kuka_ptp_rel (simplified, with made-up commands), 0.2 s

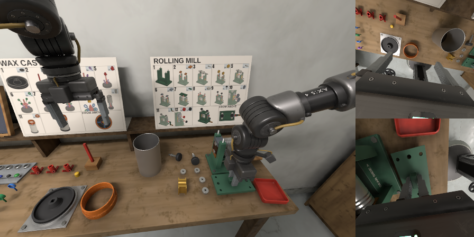R joints 124 33 -125 130 -61 12 -89, 423 -244 45, 0 -1 -100, -100 0 0, 16. L joints 148 22 -126 97 -76 51 154, 487 226 292, 0 0 -100, 0 -100 0, 110. Torso joints 599. Base. Camera 141 -9 498, 85 -8 -52, -10 -100 0

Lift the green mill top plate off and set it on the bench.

R: PTP_REL {A1 -2.14, A2 0.05, A3 0.37, A4 -0.02, A5 -0.35, A6 -1.91, A7 0.05}
R: GRIP(0.5)
